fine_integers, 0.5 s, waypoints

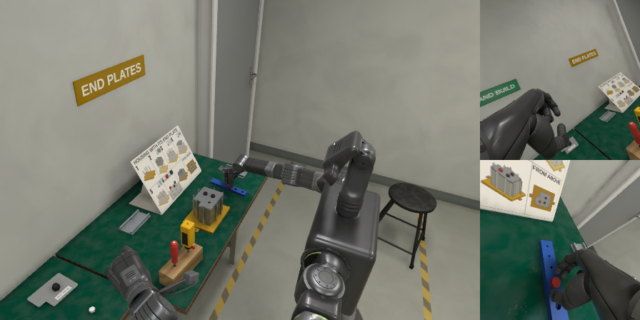R 574 -594 35, -1 1 -100, 71 -71 -2, 28, tips 15 25 125, 23 69 126, 6 69 125, -10 40 66, -22 39 60. L 450 341 447, 44 -49 -75, -74 27 -61, 7, tips 18 -31 106, 18 -63 108, 6 -44 74, -10 -40 66, -21 -39 60. Base. Camera 39 782 1138, 28 -79 -54, -93 -37 7
57369,-59392,3465,-28900,-11925,94,2841,1453,2544,12465,2326,6907,12574,585,6863,12510,-970,4023,6587,-2152,3929,5974,44953,34071,44705,-14984,24034,-10500,708,1769,-3123,10603,1763,-6303,10831,632,-4359,7421,-963,-4043,6623,-2120,-3916,5956,0,0,0

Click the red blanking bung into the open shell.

57425,-59395,2955,-28911,-11922,76,1919,1452,3139,12466,2381,6253,12566,585,6363,12510,-971,4024,6591,-2126,3948,5968,44923,34111,44706,-14984,24033,-10506,708,1768,-3119,10596,1784,-6199,10813,626,-4401,7404,-970,-3982,6556,-2099,-3912,5951,3,-7,-2
